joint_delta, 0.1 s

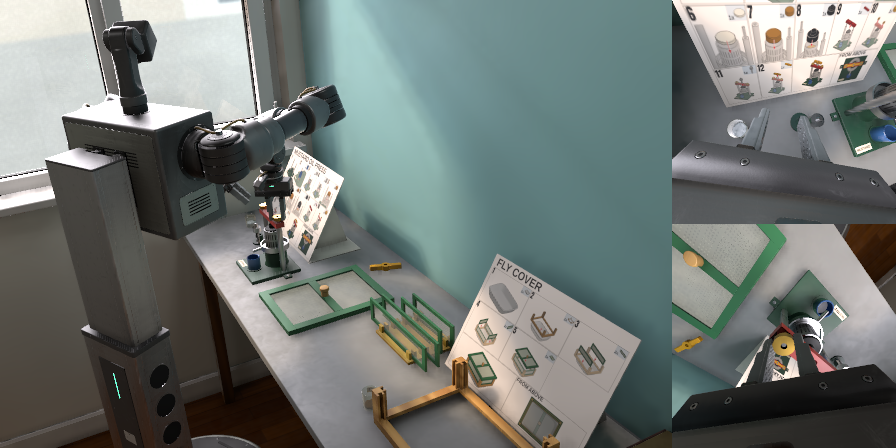R joints 95 4 -110 102 -70 1 161, 456 -39 200, 0 0 -100, -44 90 0, 27. L joints 85 46 -122 89 -12 5 -101, 618 251 148, 39 -55 -74, -82 -58 0, 40. Torso joints 857. Base. Camera -925 -1329 1002, 72 56 -41, 58 -81 -7

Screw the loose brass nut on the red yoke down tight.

R501499499501499496504492
